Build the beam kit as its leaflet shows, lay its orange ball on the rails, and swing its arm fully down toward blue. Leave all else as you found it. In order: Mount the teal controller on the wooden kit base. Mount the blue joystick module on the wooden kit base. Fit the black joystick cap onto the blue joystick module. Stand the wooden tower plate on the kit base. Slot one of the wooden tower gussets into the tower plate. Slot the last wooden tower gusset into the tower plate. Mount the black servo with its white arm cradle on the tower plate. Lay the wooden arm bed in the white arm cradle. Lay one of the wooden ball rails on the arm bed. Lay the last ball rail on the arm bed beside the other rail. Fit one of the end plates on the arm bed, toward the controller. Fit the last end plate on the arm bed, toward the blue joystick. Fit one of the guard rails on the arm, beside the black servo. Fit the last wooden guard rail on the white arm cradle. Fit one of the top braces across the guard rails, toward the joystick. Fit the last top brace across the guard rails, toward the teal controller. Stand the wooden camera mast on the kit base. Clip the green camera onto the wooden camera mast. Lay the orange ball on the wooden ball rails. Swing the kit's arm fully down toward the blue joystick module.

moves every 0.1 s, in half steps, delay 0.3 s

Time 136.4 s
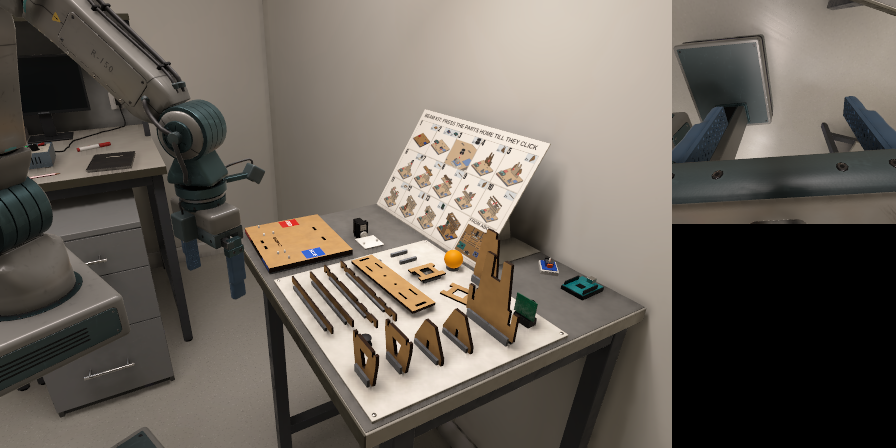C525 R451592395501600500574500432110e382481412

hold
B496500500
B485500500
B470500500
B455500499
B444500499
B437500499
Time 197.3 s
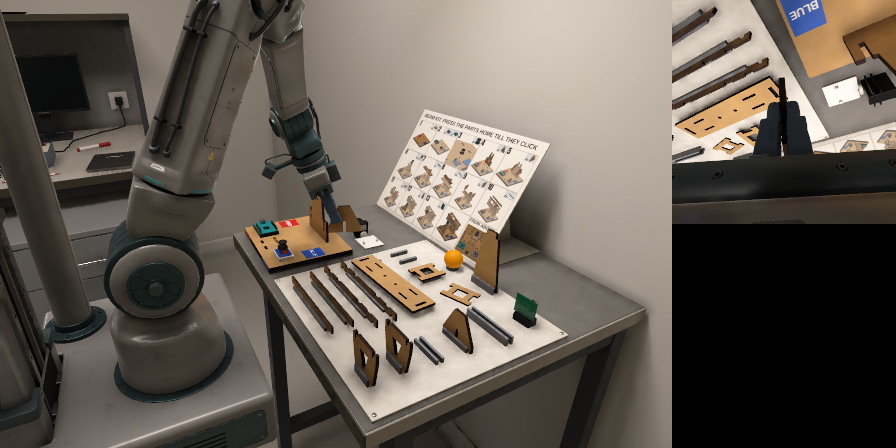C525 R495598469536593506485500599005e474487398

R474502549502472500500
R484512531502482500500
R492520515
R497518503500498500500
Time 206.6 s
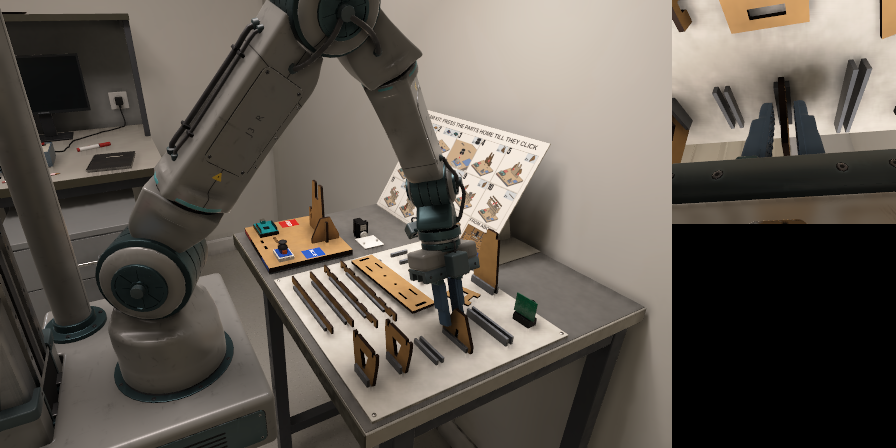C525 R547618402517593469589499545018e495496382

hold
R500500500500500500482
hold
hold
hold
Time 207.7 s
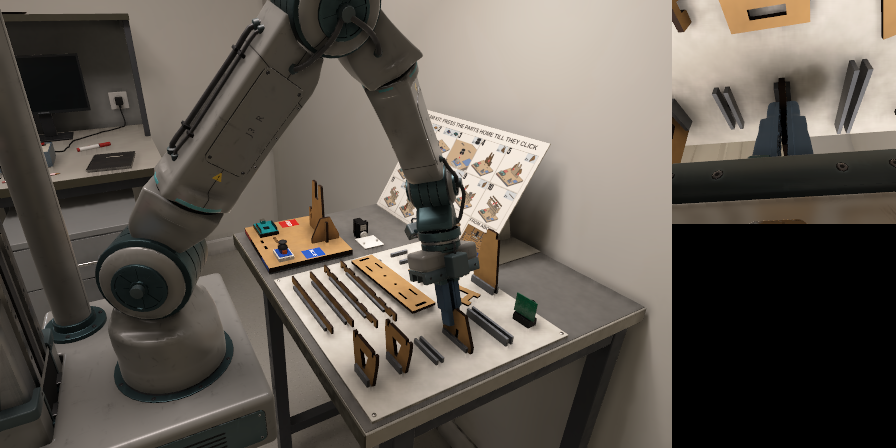C525 R547618402516593468589499545005e495496382

R458452564500476500500
R448448580500470500500
R443446585500470500500
R442446589500470502500
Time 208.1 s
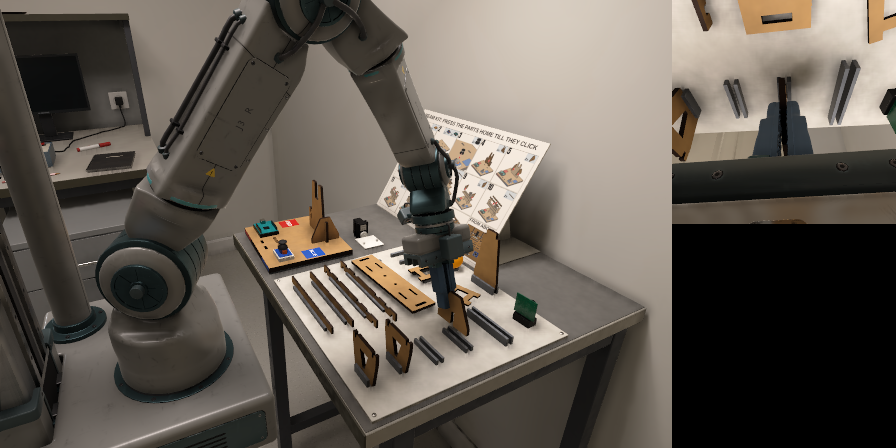C525 R542609408519593470585499553005e487491383

R441448591500468502500
R441448591500468500500
R439448590500468500500e465486510
R439446590500468500500
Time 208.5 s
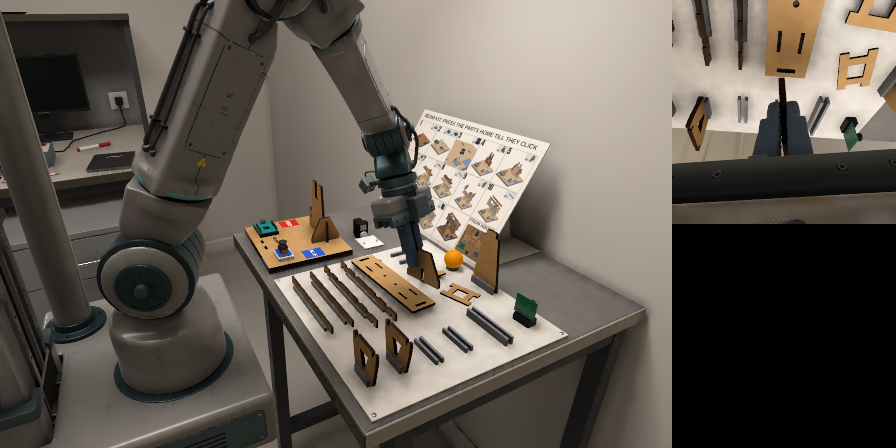C525 R531598426525593475571500570005e477486386

R442448589500468500500
R441446591500468500500
R439446590500468500500
R439448590500468500500
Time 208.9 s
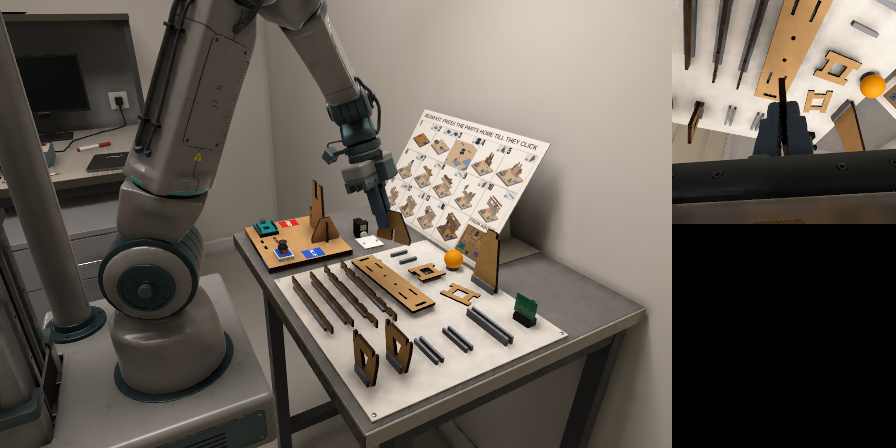C525 R518588444531593481554500584005e470484389

R439448590500470502500
R439448592500470502500
R441448593500468500500
R439448590502468500500
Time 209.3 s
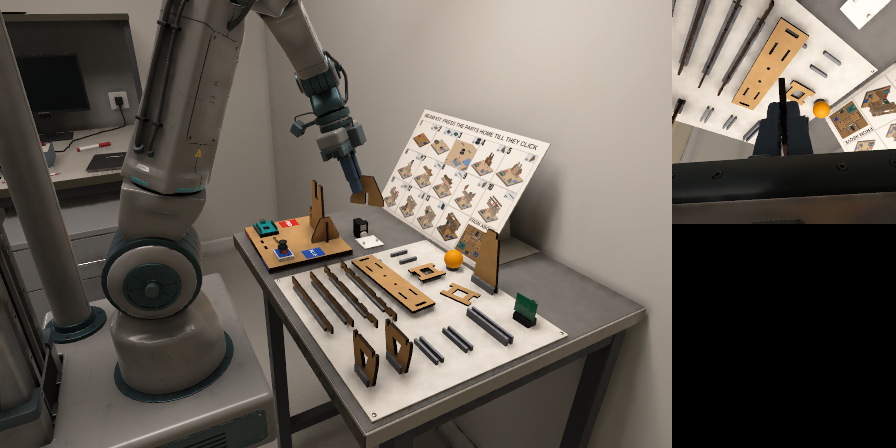C525 R506577462534593488534500594005e467484393

R439448590502468500500
R439450592500468500500e518518543
R438466594500468500500
R437492594500468500500
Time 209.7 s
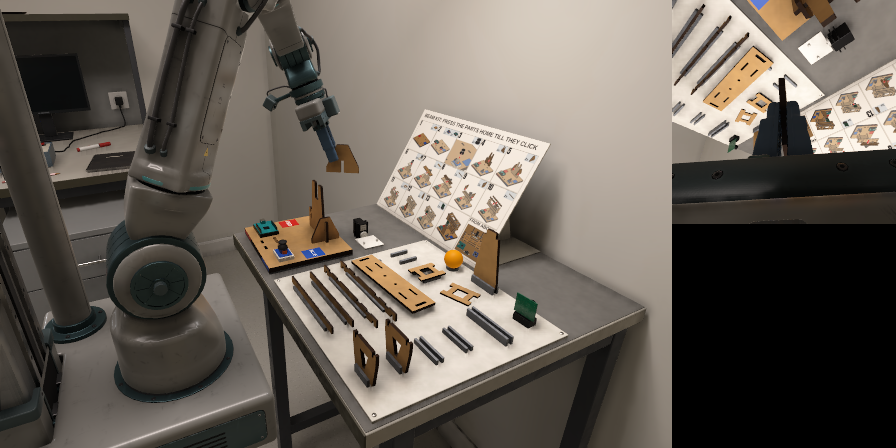C525 R494566481535593496512500599005e468485400

R446534580500468500500
R462576557502468500500
R480602530502470500500
R493606511502472500500
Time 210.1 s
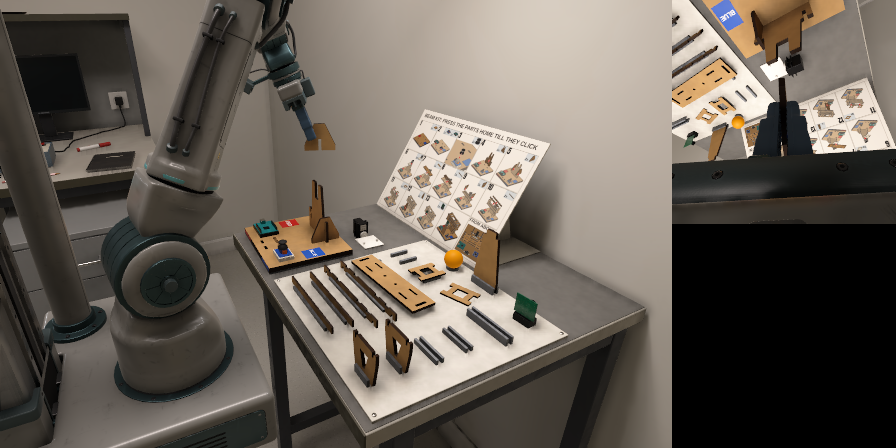C525 R481564499536593503490501600005e472491412

R497598503502474500500e529524517
R500586500502476500500e529524515
R500572500500480500500
R498560500500484500500
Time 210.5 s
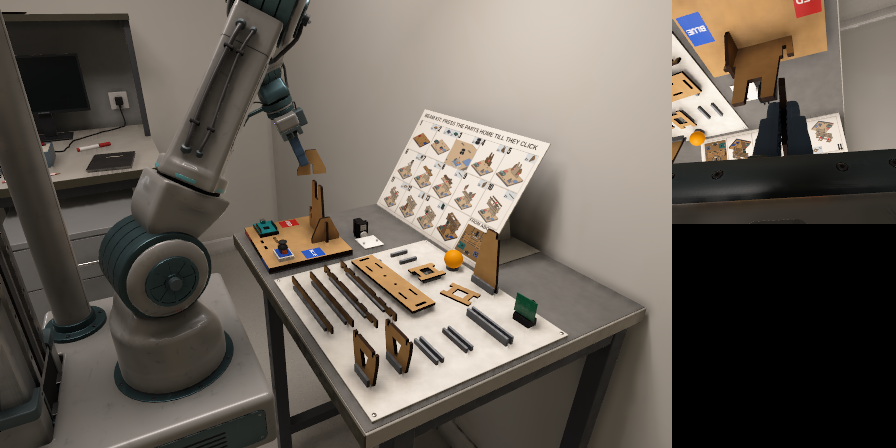C525 R479584503534593511471500596005e477497418

R498546500500490500500
R500534498
R500520498
hold
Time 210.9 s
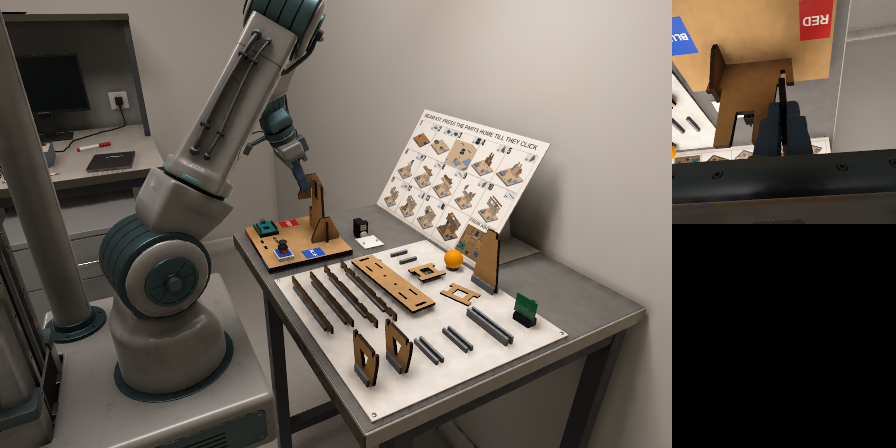C525 R479597504533593514460500592005e481500421

hold
hold
hold
R500500500
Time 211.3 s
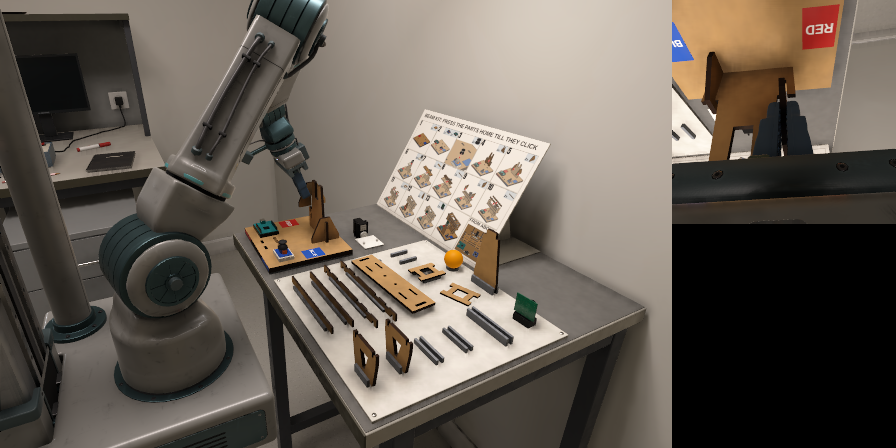C525 R479600503533593515460500591005e481501422

R500504500500498500500
R500508500
R500510500
R498512500
R498512500
R500512500
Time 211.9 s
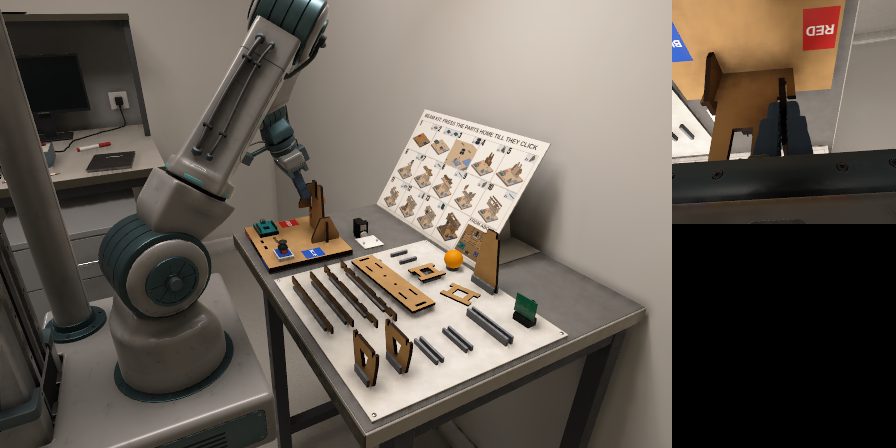C525 R479601503533593515459500591005e481502422

R500510500
R500510500
R500512500
R500512500
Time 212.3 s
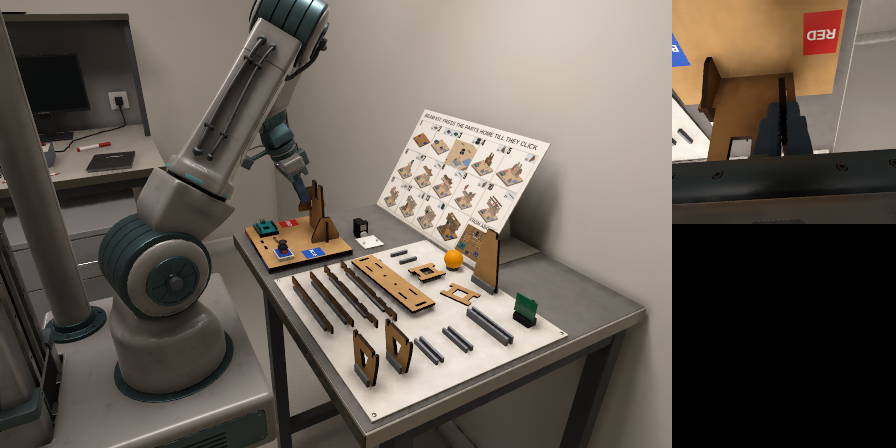C525 R478604503533593515459500591005e482503423

R500512500
R500510500
R500510500
R500512500
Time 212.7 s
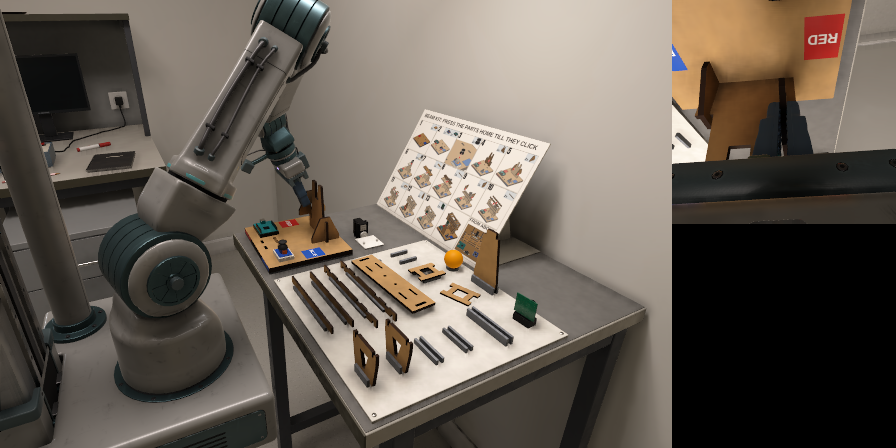C525 R478606504533593515459500591005e482504424

R500512498
R500512498
R500510500
R498512500
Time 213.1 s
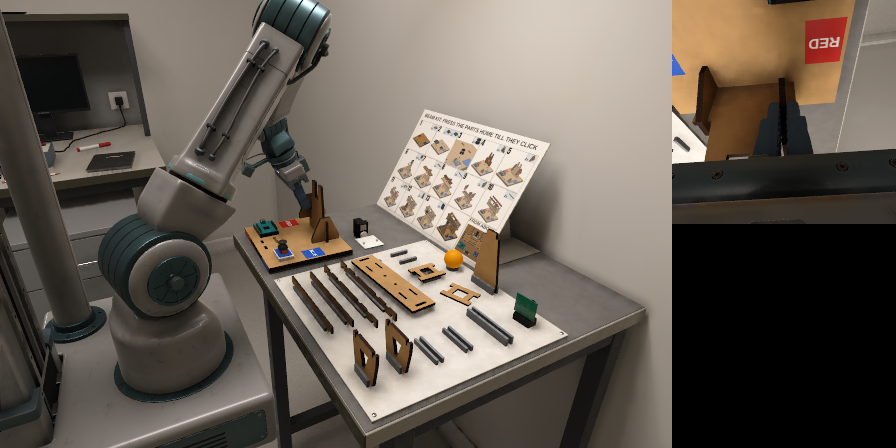C525 R479608504533593515459500591005e482504425

R500512500
R500512500
R500510500
R500512500
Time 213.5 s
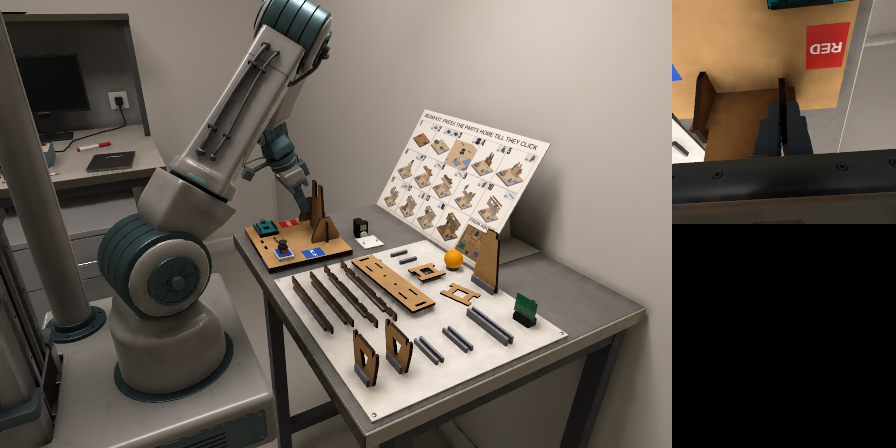C525 R478610503533593515459500591005e482505426

R500512500
R500512500
R500512500
R500512500
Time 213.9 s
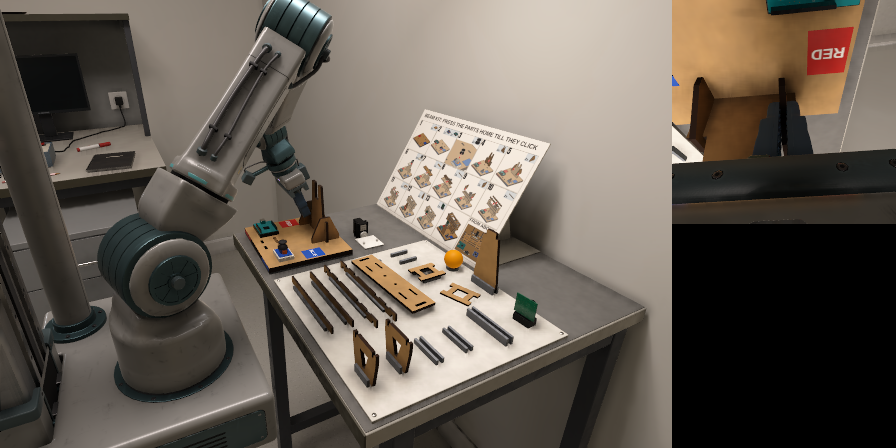C525 R478613504533593515459500591005e483507428

R500510500
R500510500
R500504500
R500502500
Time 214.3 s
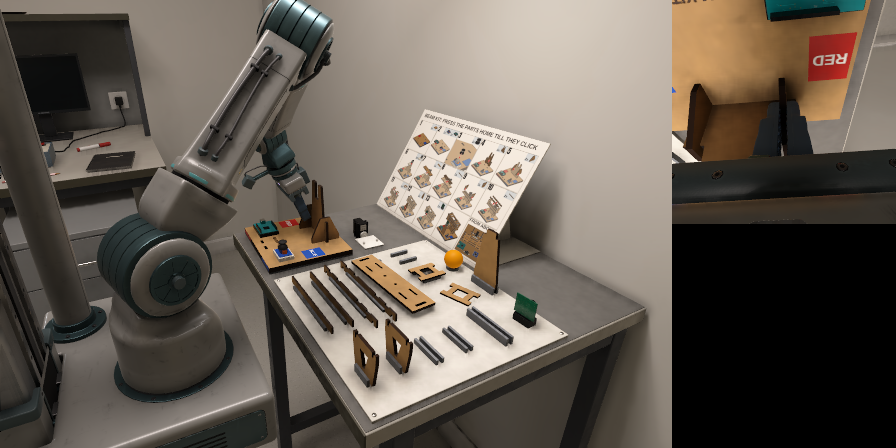C525 R478615504533593515459500591005e483508429

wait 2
R500502500500500500540
R500502500500500500540
R500502500500500500540
R500498500500500500512
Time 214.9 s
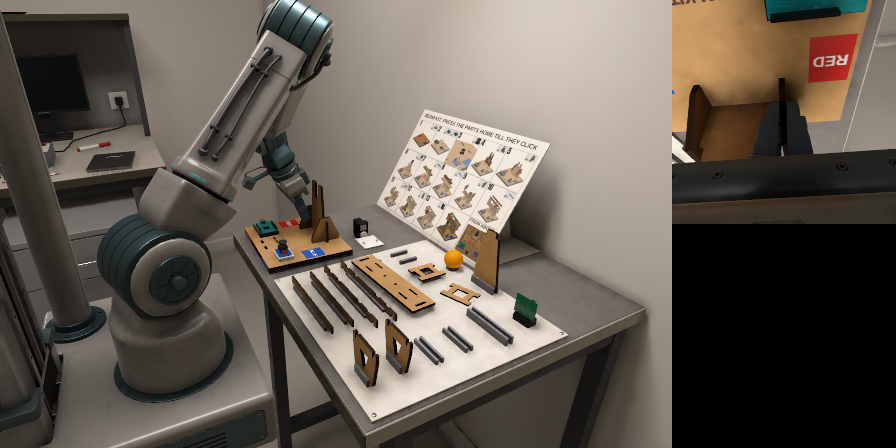C525 R478615504533593515459500591005e483508429

R500498498
hold
hold
hold
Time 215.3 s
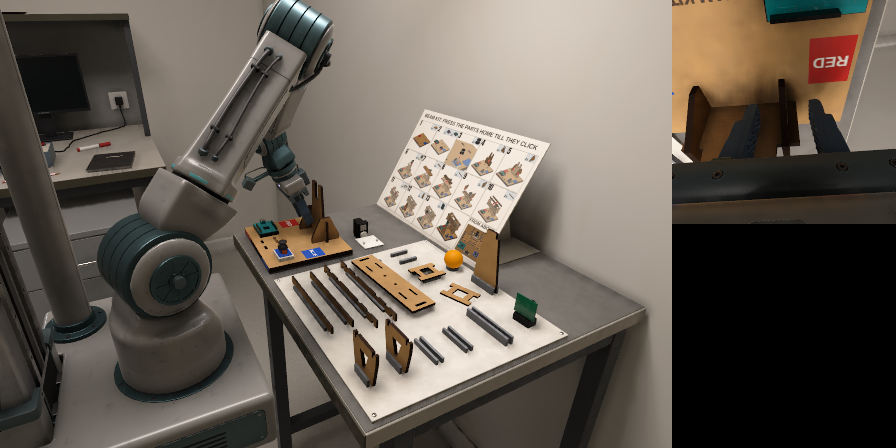C525 R478616504533593515459500591045e483508429

hold
hold
R500492500
R500476500
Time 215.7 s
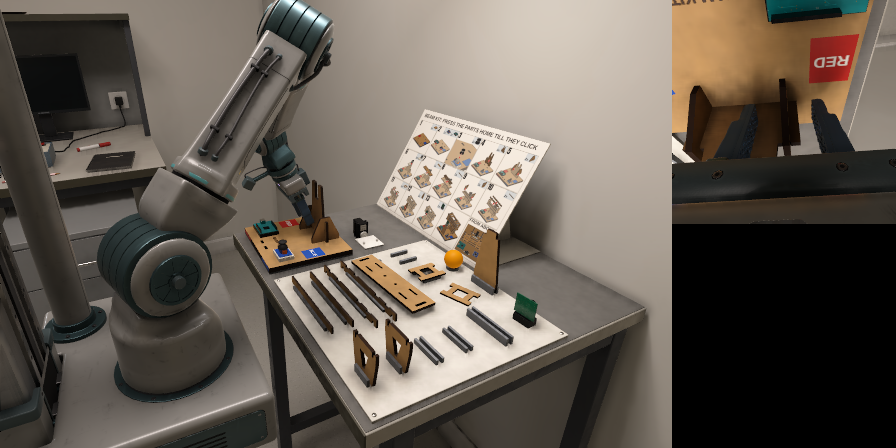C525 R478616503533593515459500591050e483508429

R500454500500500502500
R500432500e500476467
R500410500499500506500
R500394498496500507500
R498384500496500509500
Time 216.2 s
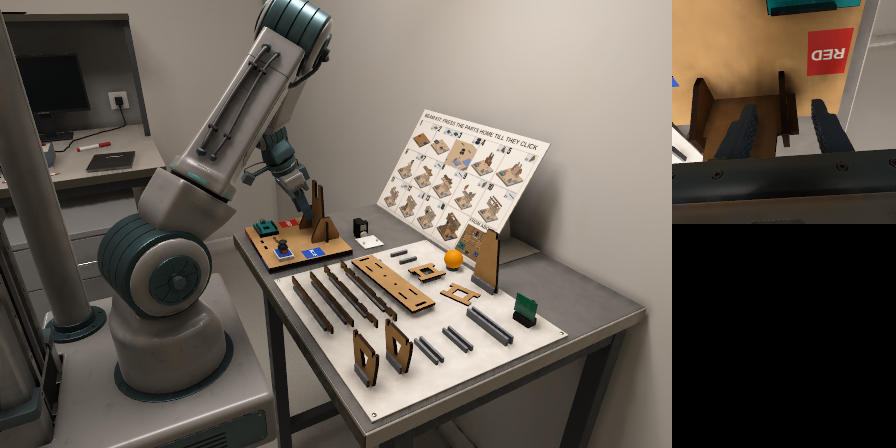C525 R478609503532594515459500591050e482504425

R498382500496500509500
R500382498495500511500
R507384498495500511500
R527398498494500509500e507494479
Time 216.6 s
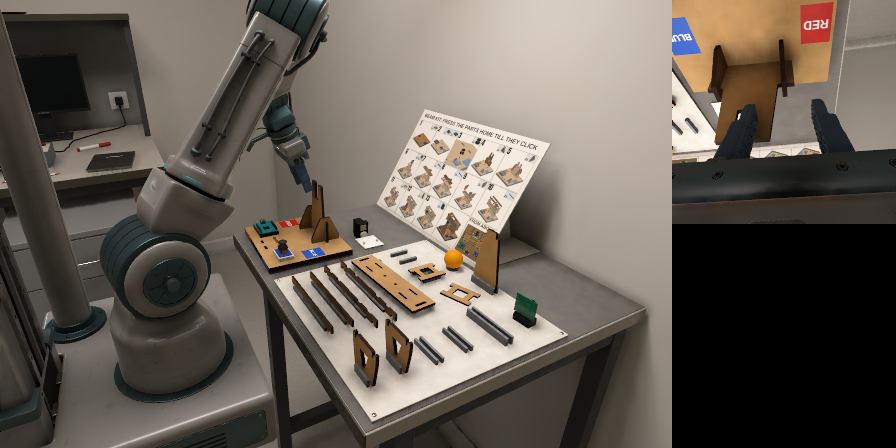C525 R478588503527595513459500591050e480497416

R558424499494500509500
R585470498495500511500
R599518497495502511500
R599556497496500509500
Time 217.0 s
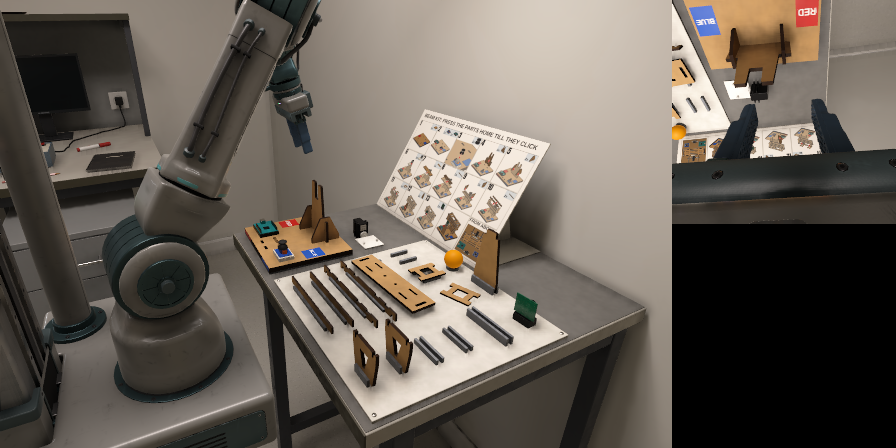C525 R481566503521597510458500591050e481496411

R591578497496500509500
R577590496496500509500
R561600496496500509500
R544606498496500509500
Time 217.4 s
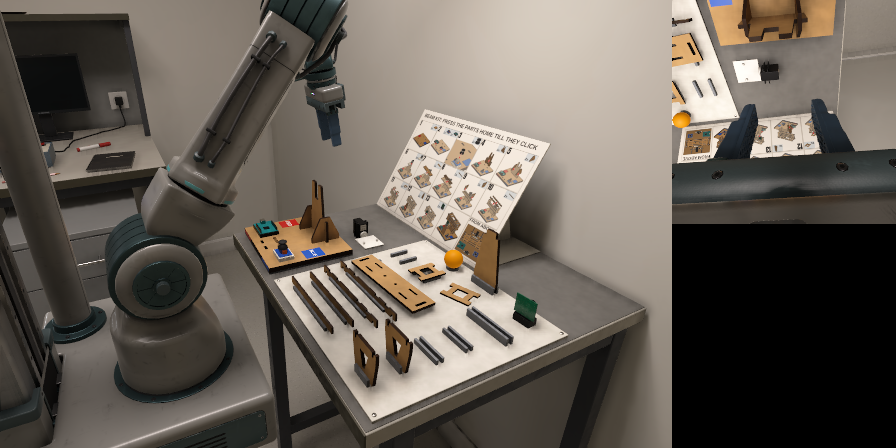C525 R500570502513599507458500591050e492503411

R529606499496500509500e545556517
R515598499496500507500e539552518
R504588499497500505500
R499576498499500506500
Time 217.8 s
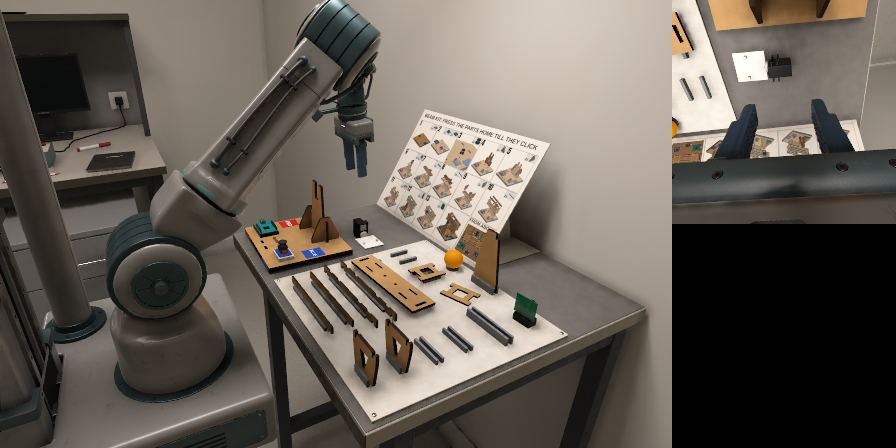C525 R511590502506600503459500591050e502514415

R497564497499500506500
R499550498
R500536500500500502500
R498522501500500502500
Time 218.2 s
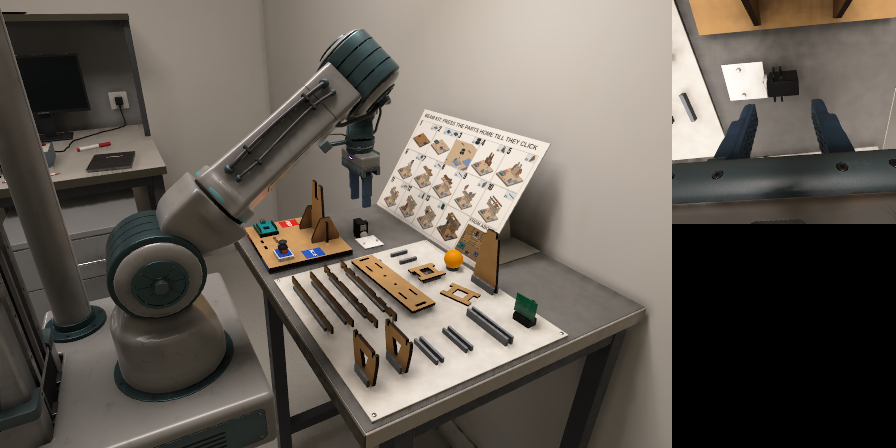C525 R512607502502600501459500591050e507522418

R500510500
hold
hold
hold
